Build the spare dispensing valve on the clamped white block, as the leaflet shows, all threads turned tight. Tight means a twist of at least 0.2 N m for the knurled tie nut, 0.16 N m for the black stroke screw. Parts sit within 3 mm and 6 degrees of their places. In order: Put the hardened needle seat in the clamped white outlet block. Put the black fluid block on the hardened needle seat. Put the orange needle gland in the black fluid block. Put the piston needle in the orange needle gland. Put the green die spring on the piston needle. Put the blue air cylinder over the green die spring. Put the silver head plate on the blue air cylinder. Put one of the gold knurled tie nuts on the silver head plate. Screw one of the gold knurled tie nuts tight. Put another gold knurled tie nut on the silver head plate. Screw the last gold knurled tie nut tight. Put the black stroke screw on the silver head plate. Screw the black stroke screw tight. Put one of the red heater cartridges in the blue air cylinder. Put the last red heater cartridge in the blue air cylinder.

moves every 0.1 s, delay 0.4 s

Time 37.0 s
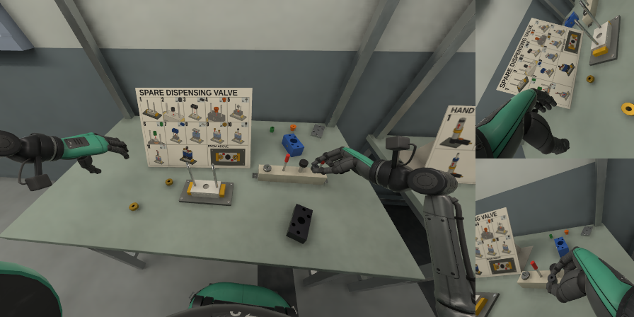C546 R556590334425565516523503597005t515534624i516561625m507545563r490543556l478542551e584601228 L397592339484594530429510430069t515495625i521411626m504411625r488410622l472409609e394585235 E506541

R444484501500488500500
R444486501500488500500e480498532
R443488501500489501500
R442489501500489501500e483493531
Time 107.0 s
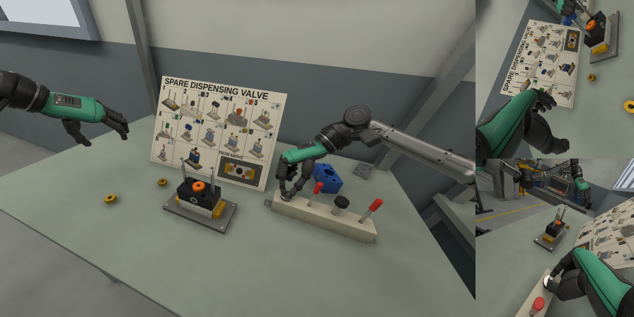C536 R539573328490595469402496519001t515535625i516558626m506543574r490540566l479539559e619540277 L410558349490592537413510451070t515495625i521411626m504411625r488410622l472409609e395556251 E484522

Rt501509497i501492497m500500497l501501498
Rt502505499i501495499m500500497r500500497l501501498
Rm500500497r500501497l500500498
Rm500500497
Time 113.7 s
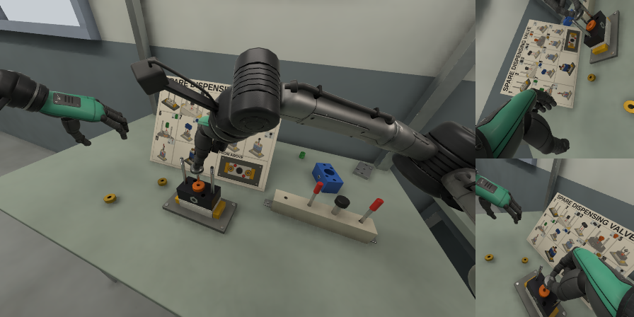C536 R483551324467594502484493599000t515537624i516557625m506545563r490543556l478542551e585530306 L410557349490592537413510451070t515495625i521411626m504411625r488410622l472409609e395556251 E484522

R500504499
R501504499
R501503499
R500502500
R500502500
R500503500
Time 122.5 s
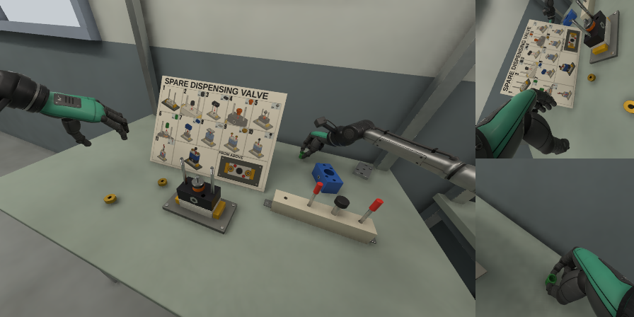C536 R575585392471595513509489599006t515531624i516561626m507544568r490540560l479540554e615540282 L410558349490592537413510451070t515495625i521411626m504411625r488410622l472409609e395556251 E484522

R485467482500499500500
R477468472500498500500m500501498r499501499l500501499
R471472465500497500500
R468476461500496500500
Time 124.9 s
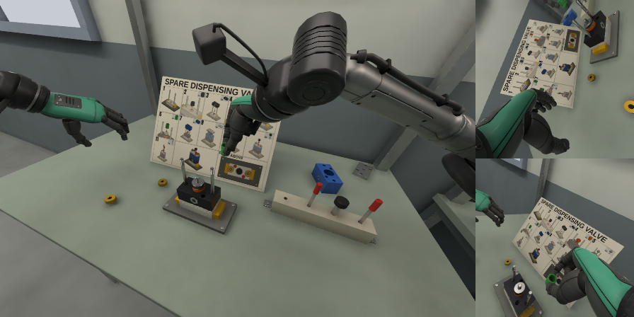C536 R495542328468594506487489599007t515531624i516561625m507545562r490543556l478542551e598527298 L410558349490592537413510451070t515495625i521411626m504411625r488410622l472409609e395556251 E484522

R499524499
R500515499
R500506500
R500501500
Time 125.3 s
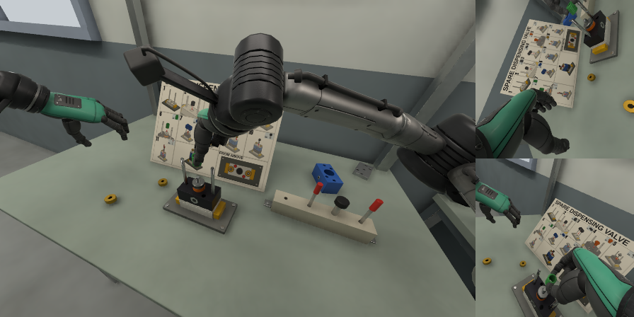C536 R482549325468594505485489598007t515531624i516561625m507545562r490543556l478542551e585527306 L410558349490592537413510451070t515495625i521411626m504411625r488410622l472409609e395556251 E484522

hold
hold
R501501499
R501502499
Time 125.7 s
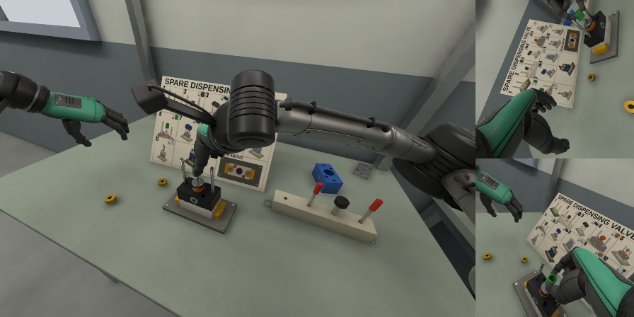C536 R482555325468594505484489598007t515531624i516561625m507545562r490543556l478542551e585531306 L410558349490592537413510451070t515495625i521411626m504411625r488410622l472409609e395556251 E484522

R501503500
R501503500
R501504500
R500503499
R500502499
R500502500
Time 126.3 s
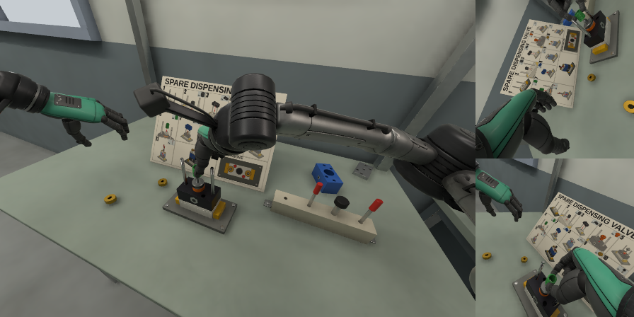C536 R482556325468594505484489598007t515531624i516561625m507545562r490543556l478542551e586531306 L410558349490592537413510451070t515495625i521411626m504411625r488410622l472409609e395556251 E484522

R500502500
R500503500
R500504499
R500505500
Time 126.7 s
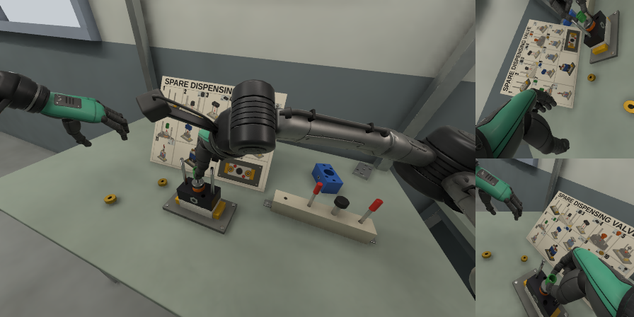C536 R483557324468594505484489598007t515531624i516561625m507545562r490543556l478542551e586532306 L410558349490592537413510451070t515495625i521411626m504411625r488410622l472409609e395556251 E484522

R501504500
R501504500
R500503500
hold
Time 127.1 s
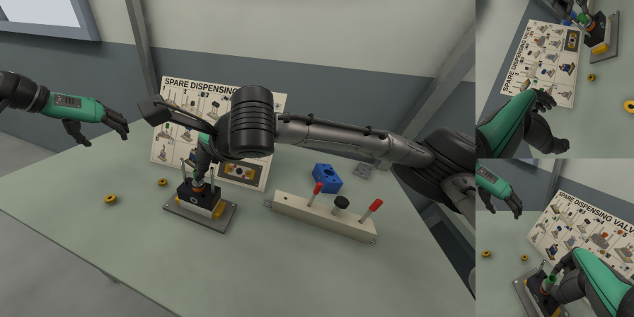C536 R483559324468594505484489598007t515531624i516561625m507545562r490543556l478542551e586532306 L410558349490592537413510451070t515495625i521411626m504411625r488410622l472409609e395556251 E484522

hold
hold
Rt501509498i501492498
Rt500499500i500499500
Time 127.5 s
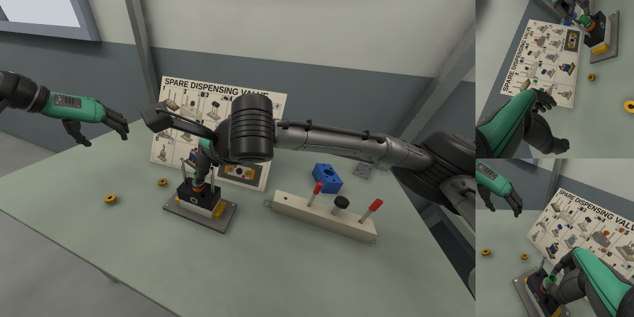C536 R483561325468594505484489598007t515531624i516561625m507545562r490543556l478542551e586533305 L410558349490592537413510451070t515495625i521411626m504411625r488410622l472409609e395556251 E484522

Ri500501500
R500499499t500498500i500501500
R500489499t500498500i500502500e499492500
R501477500t500498500i500502500e498486500
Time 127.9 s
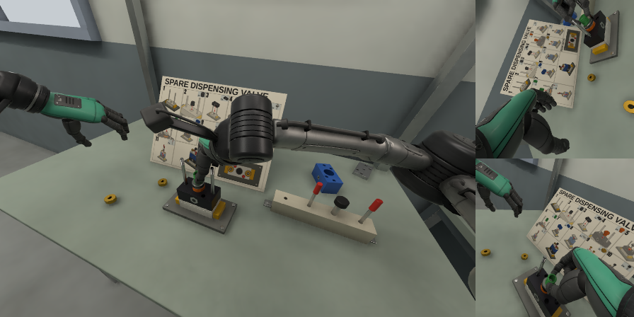C536 R483561325468594505484489598007t516531624i516562626m507545562r490543556l478542551e586533306 L410558349490592537413510451070t515495625i521411626m504411625r488410622l472409609e395556251 E484522

R502461500500501500500t500495500i500506500m500499504r500498504l500498503e496481500
R504454500500503500500t500496500l500499503e496479500
R514460504500508499500m500499509r500498507l501498506
R526477507501514498500l500500503
R534490510502518498500m499500506r500500504l500500503
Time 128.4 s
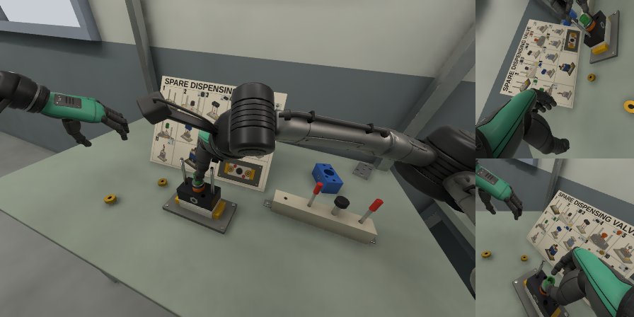C536 R483556324468594505484489598012t515528624i516564626m507545562r490543556l478542551e586530305 L410558349490592537413510451070t515495625i521411626m504411625r488410622l472409609e395556251 E484522

R536499510502519498500r500500502l500500502
R537503510502519497500r500500502
R536503509502519497500m500500501
R536504510502520497500r500500501l501500501
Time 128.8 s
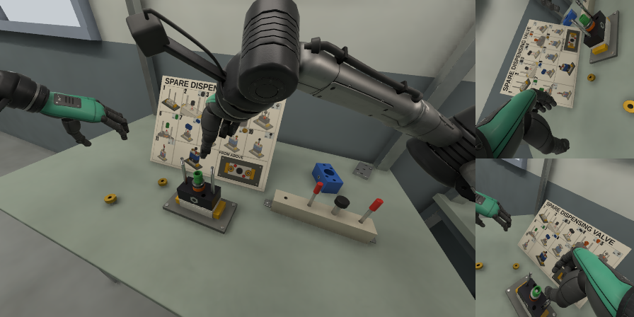C536 R489541326469595509495489599017t515524624i516570626m507543571r490541563l478540556e586523305 L410558349490592537413510451070t515495625i521411626m504411625r488410622l472409609e395556251 E484522

R536505510501520498500e512497492
R536506511501520498500l500499501e513492490
R537505511501520498500l500499501e515488488
R538507510501519499500e515491487
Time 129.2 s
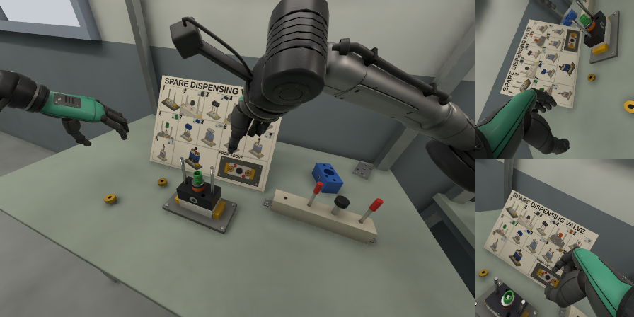C536 R504541331476595519521486597018t515524624i516570626m506543574r490541565l478540558e592523302 L410557349490592537413510451070t515495625i521411626m504411625r488410622l472409609e395556251 E484522

R538508511500519500500e515495488
R537508511500520501500e514497489
R538508511500520502500e513501490
R538510511500519502500e513507491
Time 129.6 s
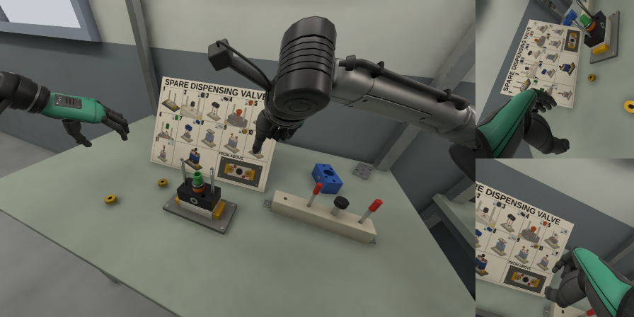C536 R519544336484595526547484587018t515524624i516570626m506543574r490541566l478539560e597521298 L410558349490592537413510451070t515495625i521411626m504411625r488410622l472409609e395556251 E484522

R538512511500519502500e513509491
R537511512500519503500e512507490
R538510512500519503500e511504490
R539510511499519503500e510504490
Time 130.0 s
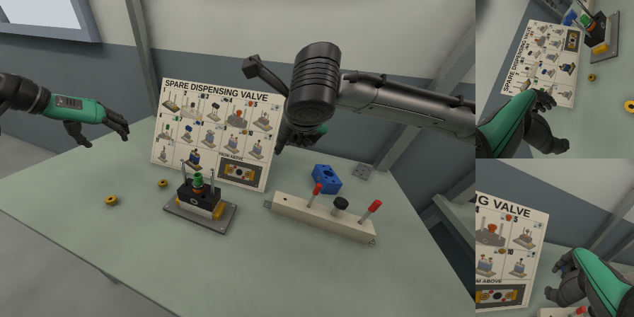C536 R535548341490595530570485570018t515524624i516570626m506543574r490541566l479539560e604521293 L410558350490592538413510451070t515495625i521411626m504411625r488410622l472409609e395556252 E484522

R538511511499519503500e509503491
R537512511500519503500e508503492
R538512512500520503500e508502492
R538511512500519504500e506504494
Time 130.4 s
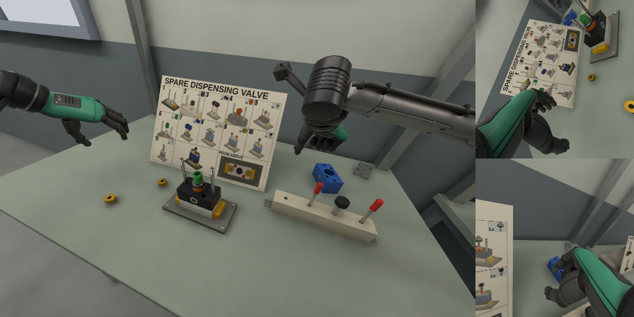C536 R551552345494595532586489549018t515524624i516570626m506543574r490541566l479539560e609523288 L410558349490592537413510451070t515495625i521411626m504411625r488410622l472409609e395556251 E484522

R537512511500519504500e505505495
R533519509500517503500e504506496
R528525508500514502500
R517525505500508501500
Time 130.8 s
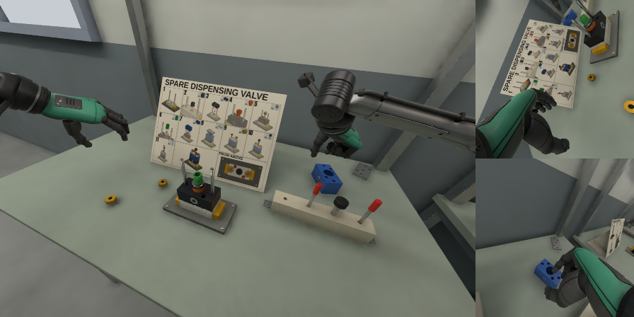C536 R567557351499595532597494523018t515524624i516570626m506543574r490541566l479539560e613525284 L410558350490592537413510451070t515495625i521411626m504411625r488410622l472409609e395556251 E484522

R507520502
R501511500
hold
hold
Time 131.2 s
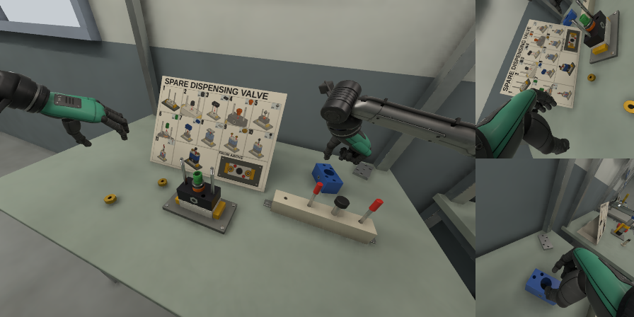C536 R581565355501595531600499499018t515524624i516570626m506543574r490541566l479539560e615527282 L410558349490592537413510451070t515495625i521411626m504411625r488410622l472409609e395556251 E484522

hold
Rt500499500i499501500m500500501
Rt500492501i500510501m500501511r500500503l501500501
Rt500479502i500523501m499510532r499501525l501497513
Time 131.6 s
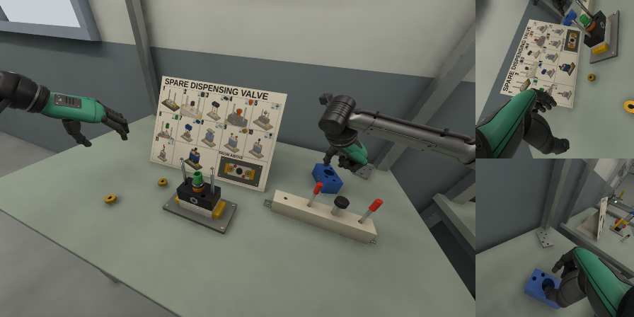C536 R582570355502595531600499497018t515524624i516570626m506543574r490541566l479539560e615528282 L410558349490592537413510451070t515495625i521411626m504411625r488410622l472409609e395556251 E484522

Rt500470499i504528499m497538546r497525550l499509537
Rt500475498i503520498m498559536r495552550l495542545
Rt500484497i502512497m499550516r498562526l491561528
Ri503506498m500525502l495550505
R500499500500501500500m500509499r502518498l499524494
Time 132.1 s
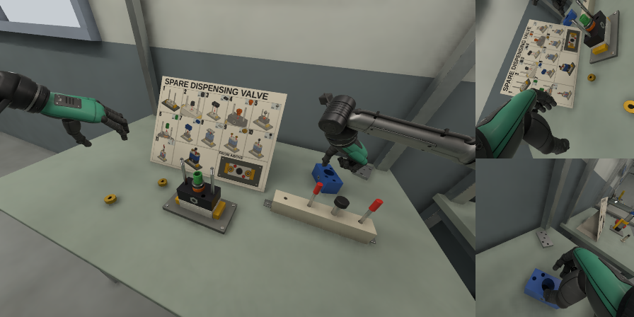C536 R582570355502595531600499497033t515515626i515582627m506544589r490539574l479537564e615528282 L410558349490592537413510451070t515495625i521411626m504411625r488410622l472409609e395556251 E484522

Rr501506499l500510495
hold
R500500499
hold
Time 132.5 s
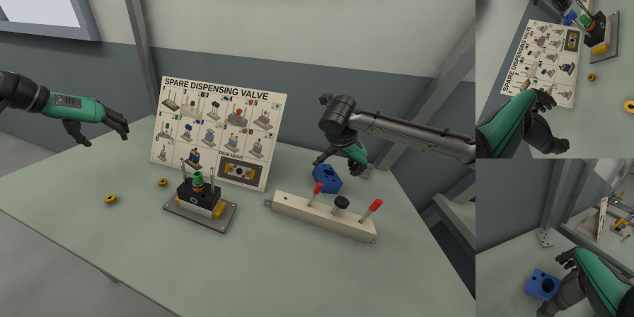C536 R582570355502595531600499497096t515489623i519601625m504603626r487601623l472594607e615528282 L410558349490592537413510451070t515495625i521411626m504411625r488410622l472409609e395556251 E484522

hold
hold
hold
hold
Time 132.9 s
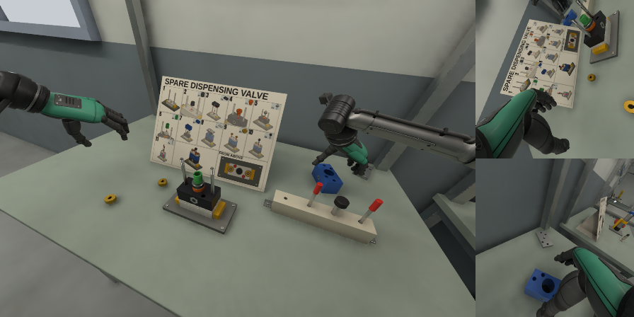C536 R582570355502595531600499496096t515488623i521601626m504606625r488607622l472604603e615528282 L410558349490592537413510451070t515495625i521411626m504411625r488410622l472409609e395556251 E484522

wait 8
R500507500t500505501i500502499m500498500r500499500l500499500
R500515500t500511501i500496499m500492500r500494500l500495503
R500521500500500499500t500515501i500492500m500487501r500488500l500492504
R500522499t500513500i500491499m500487500r500489500l500489505
R499519499t500505500i500490500m500488500r500489500l501491504
R500514500t500505500i500496500m500495500r500490500
R500508500i500496500m500495500r500496500l500497501
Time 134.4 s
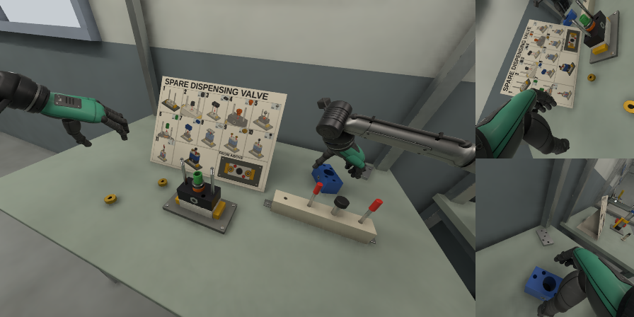C536 R582574355502595531600499496088t515496624i521598626m504601625r488602622l472599605e615529282 L410558349490592537413510451070t515495625i521411626m504411625r488410622l472409609e395556251 E484522

Rt500506500i501500500m501500500r500497500l500498500
Rt500501500i500499500m500498500
Rt500503500i500498500
Rm500497500r500498500l500498500
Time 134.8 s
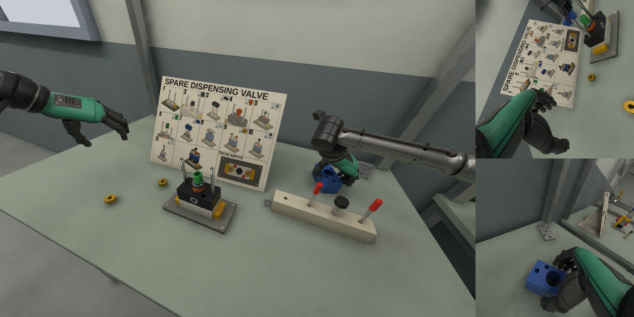C536 R582582355503595531600498496066t515507624i521588626m504588625r488587622l473589609e615531283 L410558349490592537413510451070t515495625i521411626m504411625r488410622l472409609e395556251 E484522

Rt500504500i500496500m500495500r500495500l500495500
Rt500504500i500496500m500495500l500495500
Rt500504500i500496500m500495500r500495500l500496500
Rt500504500i500495500m500495500r500495500l500495500
Rt500499500i500495500m500495500r500495500l500495500
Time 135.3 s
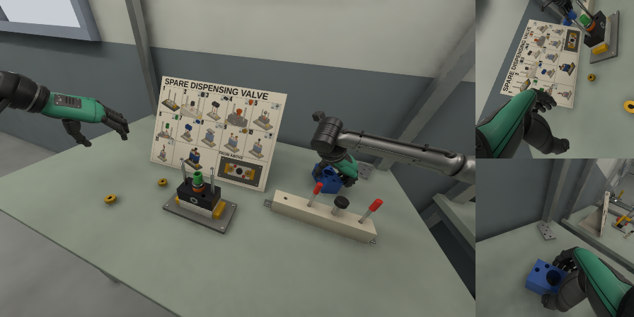C536 R582582355503595531600498496060t515511624i521585626m504585625r488586622l473587609e615531283 L410558349490592537413510451070t515495625i521411626m504411625r488410622l472409609e395556251 E484522

Ri500495500m500495500r500495500l500495500
Ri500495500m500499500r500495500l500495500
Ri500494500r500500499l500495500
Rt500502500i500499500m500499500r500499500
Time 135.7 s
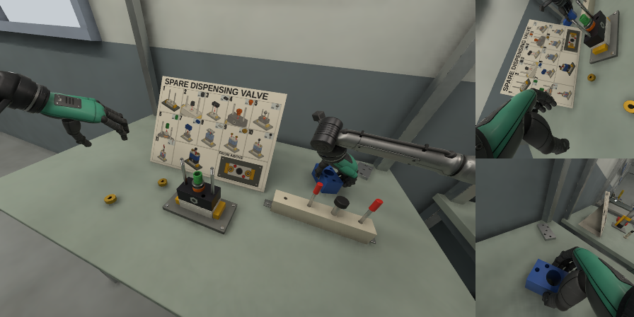C536 R582582355503595531600498496051t515514625i521580626m504579625r488579622l473580609e615531283 L410558349490592537413510451070t515495625i521411626m504411625r488410622l472409609e395556251 E484522

Rt500515498i500495499m500496499r500498500l501500500
Rt501527495i500489497m500493498r500497500l500499500
Rt502533492i500484496m500492498r500496499
Rr500495499
